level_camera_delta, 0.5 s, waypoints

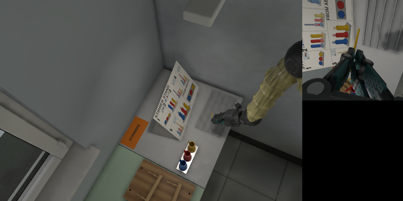R 193 1260 506, -60 75 29, 53 64 -55, 5. Base. Camera 1467, -12 88 45, 99 13 0

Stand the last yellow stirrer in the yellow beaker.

R430470430452563524495 B500500500
